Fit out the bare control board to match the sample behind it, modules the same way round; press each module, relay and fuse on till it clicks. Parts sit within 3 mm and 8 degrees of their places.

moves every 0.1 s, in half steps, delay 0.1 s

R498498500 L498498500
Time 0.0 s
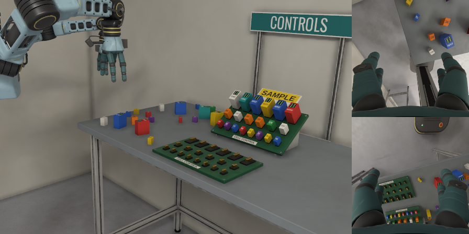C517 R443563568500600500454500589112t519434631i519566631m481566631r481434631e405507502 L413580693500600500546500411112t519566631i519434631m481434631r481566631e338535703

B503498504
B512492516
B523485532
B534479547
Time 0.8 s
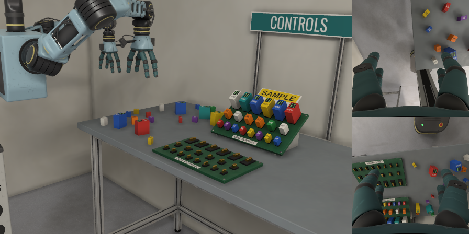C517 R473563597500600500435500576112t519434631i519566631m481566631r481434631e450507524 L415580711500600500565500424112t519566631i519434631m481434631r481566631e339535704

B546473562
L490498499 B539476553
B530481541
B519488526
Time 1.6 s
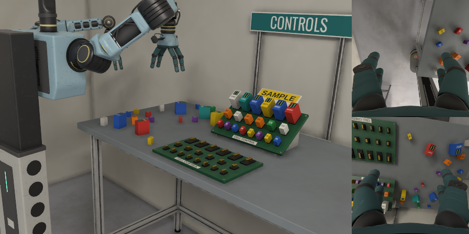C517 R488562623500600500422500563112t519434631i519566631m481566631r481434631e480507547 L411579725500600500578500437112t519566631i519434631m481434631r481566631e338535705

hold
hold
hold
hold
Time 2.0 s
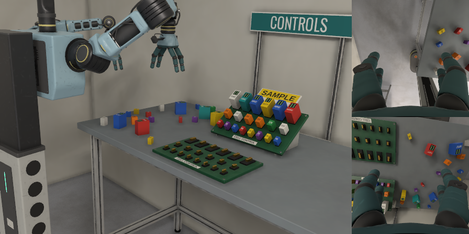C517 R489563624500600500422500563112t519434631i519566631m481566631r481434631e480507547 L412580726500600500578500437112t519566631i519434631m481434631r481566631e339535705

hold
R496504498 L496504498
R500520500e501518506 L500520500e504520501
R500538500e501536504 L500538500e504538501
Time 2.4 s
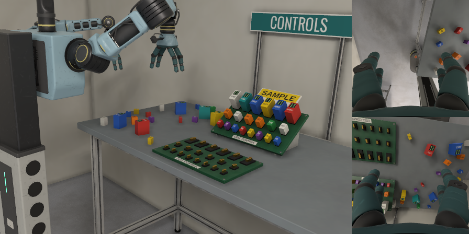C517 R489564624500600500422500563112t519434631i519566631m481566631r481434631e480508547 L412581726500600500578500437112t519566631i519434631m481434631r481566631e338536705

R500548500e499548504 L500548500e504550501
R498544498e500550502 L498546498e504550501
R496534498e499538504 L496534498e504538501
hold
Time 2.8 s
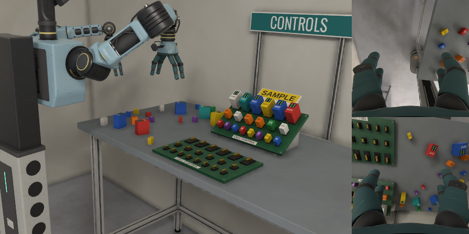C517 R489572624500600500422500563112t519434631i519566631m481566631r481434631e480516547 L412589726500600500578500437112t519566631i519434631m481434631r481566631e339544705

hold
R498500498
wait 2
R498510498t500509500i500491500m500491500r500509500 L483498494t500490500i500510500m500510500r500490500
R498516498t500512500i500488500m500488500r500512500 L460494485t500488500i500512500m500512500r500488500
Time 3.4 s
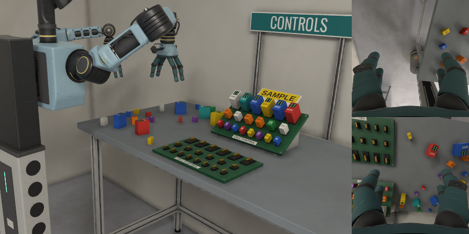C517 R489573624500600500422500563112t519434631i519566631m481566631r481434631e480517547 L412589726500600500578500437112t519566631i519434631m481434631r481566631e338545705

R498516498t500511500i500489500m500489500r500511500 L423488474t500489500i500511500m500511500r500488500
Rt500511499i500490499m500490499r500510499 L392482464t500489500i500511500m500511500r500489500
Rt500511500i500489500m500489500r500511500 L364480456t500489500i500511500m500511500r500489500
Rt500511500i500489500m500489500r500511500 L347478450t500489500i500511500m500511500r500489500
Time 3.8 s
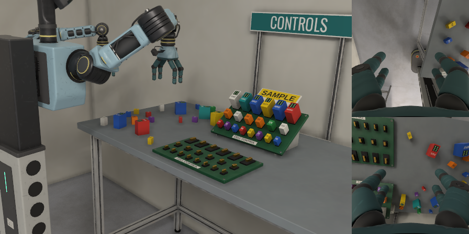C517 R489575624500600500422500563086t519450631i519552631m481552631r481448631e481518547 L399588722501600501578500437086t519550631i519448631m481448631r481551631e321546704

Rt500512500i500488500m500488500r500512500 L339482447t500489500i500511500m500511500r500489500
Rt500512500i500489500m500489500r500511500 L337486447t500489500i500511500m500511500r500489500
Rt500512500i500489500m500489500r500511500 L341492447t500489500i500511500m500511500r500489500
Rt500512500i500488500m500488500r500512500 L347496448t500488500i500511500m500511500r500489500
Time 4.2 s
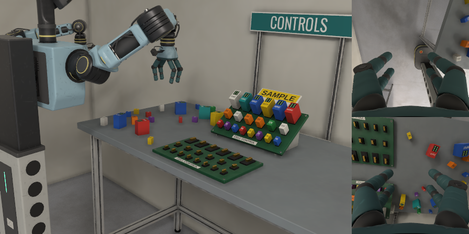C517 R489575624500600500422500563058t519464631i519539631m481539631r481461631e481518547 L371585713501600501578500437060t519537631i519461632m481461632r481539632e296551694

Rt500511500i500488500m500488500r500512500 L365498452t500495500i500512500m500512500r500488500
Rt500505500i500488500m500488500r500512500 L386498459t500494500i500505500m500505500r500495500
Rt500504500i500494500m500494500r500506500 L417498471i500506500m500506500r500495500
Ri500498499m500498499r500502499 L444500481t500490498i500512497m500512497r500488497
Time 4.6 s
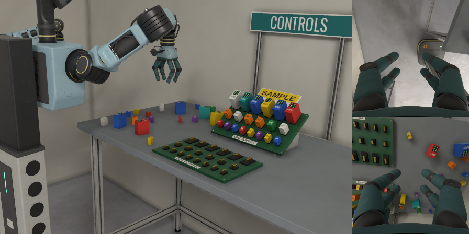C517 R489575624500600500422500563034t519475631i519526632m481526632r481474632e481518547 L349584706501600501578500437040t519528632i519471632m481471632r481528632e280557680

R500500500t500509498i500490497m500490497r500510497 L469500488t500498499i500503499m500503499r500497499e487514478
Rt500501500i500498500m500498500r500502500 Lt500501500e497510492
hold
L498498498r500502501
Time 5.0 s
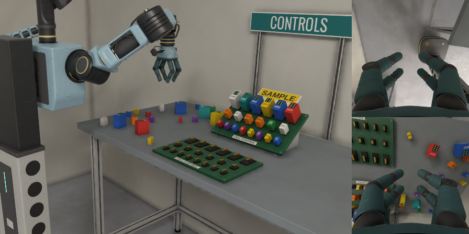C517 R489575624500600500422500563026t519479631i519521631m481521631r481479631e481518548 L344584705500600500578500437033t519525631i519476631m481476631r481524630e278559677

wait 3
R499498496
L499498496
hold
hold
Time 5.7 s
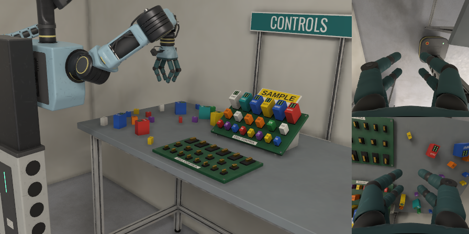C517 R489575624500600500422500563028t519478631i519522631m481522631r481478631e481518547 L343584704500600500578500437035t519525631i519475631m481475631r481525631e278559677

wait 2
R501500496
R504500497504502501500
R513500496508506501500
R521500497516510502500
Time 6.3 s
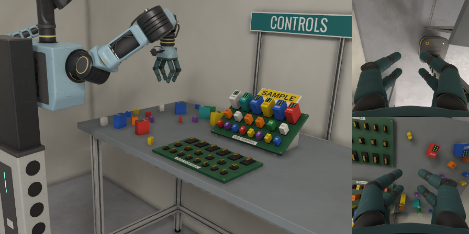C517 R489575623500600502423499564028t519478631i519522631m481522631r481478631e481519546 L343584704500600500578500437035t519525631i519475631m481475631r481525631e278559677

R531502496524514505500e505526460
R541504497531516506500e504536450
R547506498539518507500e505550442
R550510502545522508500e506568436
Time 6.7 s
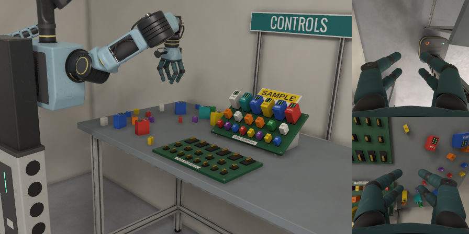C517 R495575624498599516428488568028t519478631i519522631m481522631r481478631e482525538 L343584704500600500578500437035t519525631i519475631m481475631r481525631e278558677

R549514510551524511500e508584437
R544518522557524515500e509602443
R536520533560522520500e510620451
R522526545561524528500e512638469
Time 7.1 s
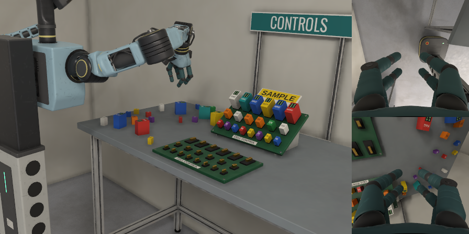C517 R504578627494587550442457569028t519478631i519522631m481522631r481478631e483541528 L343584704500600500578500437035t519525631i519475631m481475631r481525631e278559677

R505536555555526541500e511648489
R482550562545528560500e508660513
R457568567528528582500e503666537
R429584567509526604500e494668560
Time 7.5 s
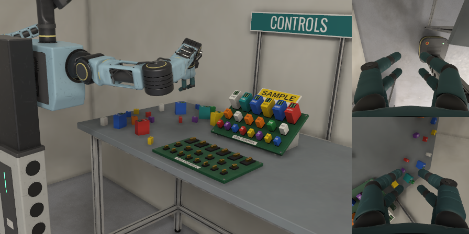C517 R504584636483567572466428560028t519478631i519522631m481522631r481478631e485568529 L343584704500600500578500437035t519525631i519475631m481475631r481525631e278558677

R397594567488520622500e482664580
R362594569471510629500e469656599
R331580575457496630500e455644617
R304556584448478622500e446626640
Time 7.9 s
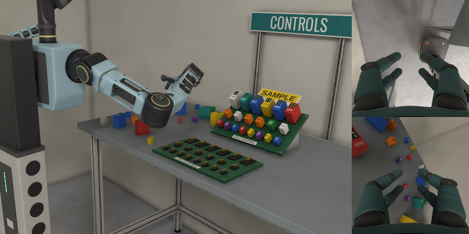C517 R485600649449548572528430566028t519478631i519522631m481522631r481478631e481595544 L344584704500600500578500437035t519525631i519475631m481475631r481525631e278559677

R279528601442462604500e446594670
R267504615445446570500e456548698
R283490617452442526500e476492703
R317492604461444487500e492444690
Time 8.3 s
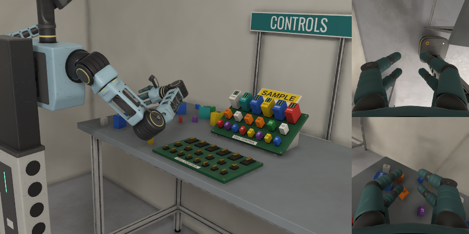C517 R443604669411527538533480592028t519478631i519522631m481522631r481478631e473606576 L343584704500600500578500437035t519525631i519475631m481475631r481525631e278559677

R358500585471454460500e499412667
R397512565475462444500e498392645
R431520554478472433500e492380624
R466524546481478425500e484374607
